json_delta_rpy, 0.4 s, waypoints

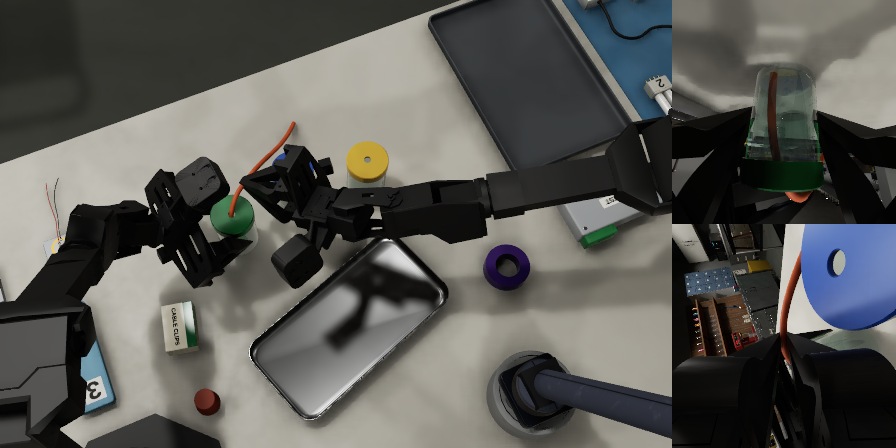R 363 221 98, 66 65 -36, -35 -15 -92, 4. L 342 251 40, 7 -71 -71, 100 9 0, 51. Camera -62 283 959, 36 -15 -92, -39 -92 0

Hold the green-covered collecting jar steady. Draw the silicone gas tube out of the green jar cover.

{"right": {"position": {"x": 2.7, "y": -4.2, "z": 43.6}, "rotation": {"roll": 0.5, "pitch": -0.7, "yaw": 0.1}, "grip": 0.00}, "left": {"position": {"x": -0.1, "y": 0.1, "z": 0.0}, "grip": 0.63}}
